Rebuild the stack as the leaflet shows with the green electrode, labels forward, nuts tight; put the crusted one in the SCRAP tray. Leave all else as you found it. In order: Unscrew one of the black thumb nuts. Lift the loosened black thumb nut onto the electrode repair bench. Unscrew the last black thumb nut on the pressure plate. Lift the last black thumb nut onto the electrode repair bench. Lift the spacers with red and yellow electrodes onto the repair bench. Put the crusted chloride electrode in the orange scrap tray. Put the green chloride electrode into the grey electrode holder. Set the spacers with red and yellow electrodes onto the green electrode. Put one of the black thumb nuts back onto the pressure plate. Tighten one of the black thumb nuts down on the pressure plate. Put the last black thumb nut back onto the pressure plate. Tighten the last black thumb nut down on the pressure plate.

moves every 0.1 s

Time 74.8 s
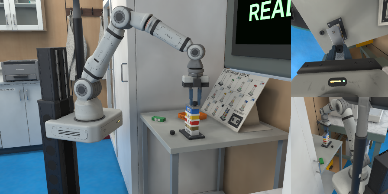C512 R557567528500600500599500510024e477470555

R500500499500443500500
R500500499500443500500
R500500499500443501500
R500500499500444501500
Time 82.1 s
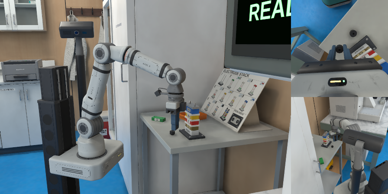C512 R534593519500600500544500590024e454511558

R500520500e500521500
R500520500e500521500
R500519500e500521500
R500515501e499521501
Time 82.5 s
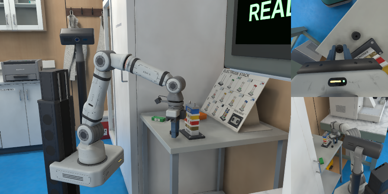C512 R534602519500600500544500590024e454520558

R500510501e499516501
R500506500e500508500
hold
hold
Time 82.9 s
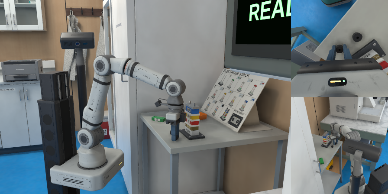C512 R534604519500600500544500590024e453524559

hold
hold
R499502500500500500517
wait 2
R500501500
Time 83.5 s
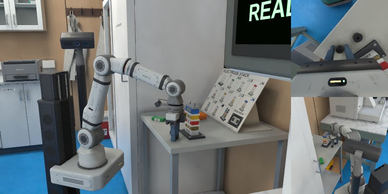C512 R534605519500600500544500590038e453524559

hold
hold
hold
hold
R501492500499498498500
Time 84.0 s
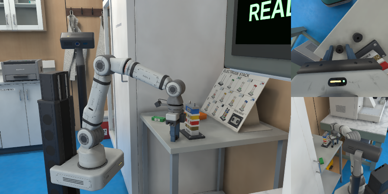C512 R534604519500600500544500590041e453524559

R502484500498494495500
R505480502496489490500
R508480504495484485540
R511480508495482483540
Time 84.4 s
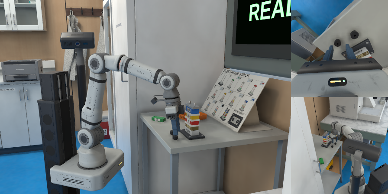C512 R537596520518598496526499597041e446522562

R512482510496482482540
R515484512497482482540
R515484513498481482540
R515483514500481482533
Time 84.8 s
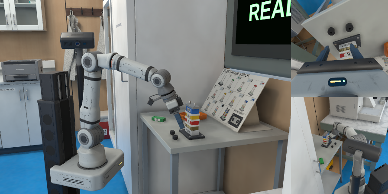C512 R543589526544590501499500600073e437520566

R514483514501482482500
R512484514502483482500
R511486514503485485500
R507491508502491491500
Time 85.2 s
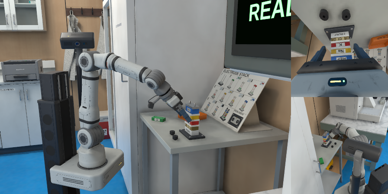C512 R548582531561577515476500597092e433520568

hold
R500500500500499499500
hold
hold
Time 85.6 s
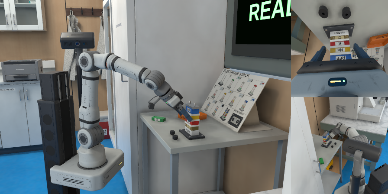C512 R548582532562576516474500597092e433520568

R505504502
R510509504
R514512505
R515512505
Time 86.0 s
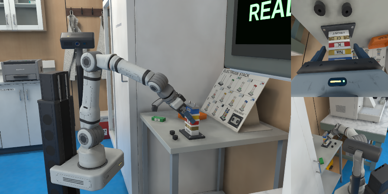C512 R553586533562576516474500597092e436520566

R514512504
R511510503500499500500
R506505501
hold
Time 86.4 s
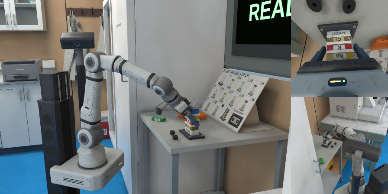C512 R557589534562577517473500596092e440521565

hold
R500500500500500500470
R500500500
hold
hold
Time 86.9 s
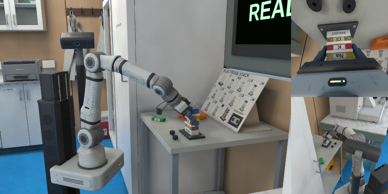C512 R557589534562577517473500596076e441521565

hold
hold
hold
hold
R500492500
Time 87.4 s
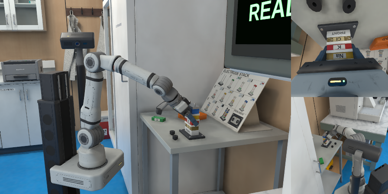C512 R557589534562577517473500596072e441521565

R500483500
R500470500
R500461500
R500457500
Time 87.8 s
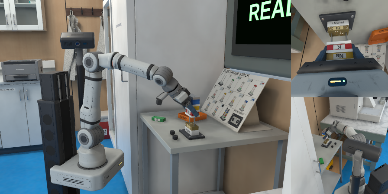C512 R557576534562577517473500596072e439520566

R500456500
R500458499501501500500
R501463500
R504474504500503499500
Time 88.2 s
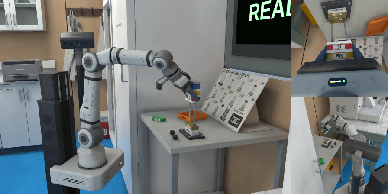C512 R557560534562577517475499597072e438520566

R508485510500505499500
R514496518500507499500
R520505524499509500500
R523511530499510500500
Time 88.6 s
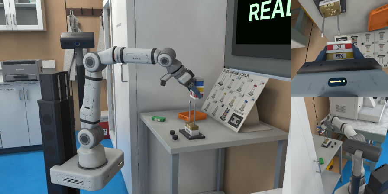C512 R564559543563577509486500599072e439520567

R525513532500511499500
R525517530500512499500
R524523527500512500500
R520530520500511500500
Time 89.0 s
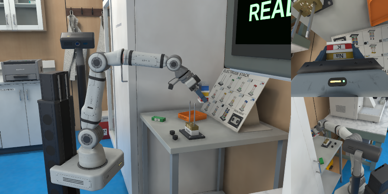C512 R574568555564577497504500600072e444521569

R517537513500511499500
R513541505500512499500
R509542500500512499500
R507542497501511500500
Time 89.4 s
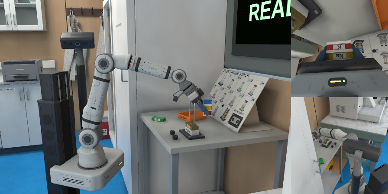C512 R580586556563576486521500598072e451523570

R506539497500510500500
R504533498500509500500
R501525499500507499500
R499517499500504500500
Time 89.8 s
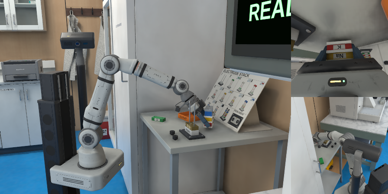C512 R581600555561576479533500595072e458525571

R499513500
R499507500
R499502500
hold
hold
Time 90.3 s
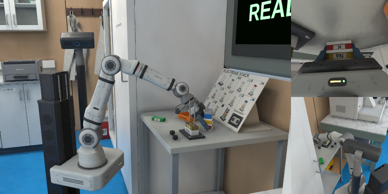C512 R581602556561577479533500594072e459525571

R500501500500500500520
hold
hold
hold
hold
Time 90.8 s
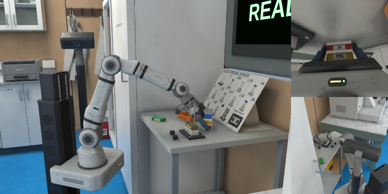C512 R581603556561577479533500594091e459525571

hold
hold
hold
R500489500
R499476500
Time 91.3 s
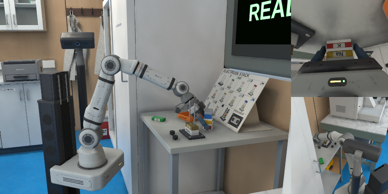C512 R581600556561577479533500594092e459525571

R499464500
R499458500
R499455500500499500500
R496456498500497500500
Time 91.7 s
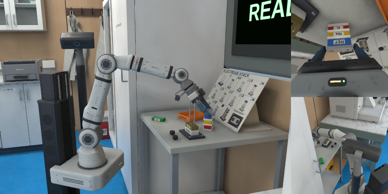C512 R580582556561577480532500595092e454523571

R489461489500493500500
R481466478500490500500
R475470470500488500500
R471474467500487500500
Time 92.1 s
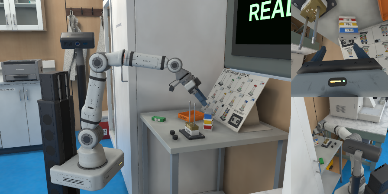C512 R572568546563577490517500599092e445521569

R469476466500486500500
R470481468500487500500
R472498476500488500500
R473517485500489500500
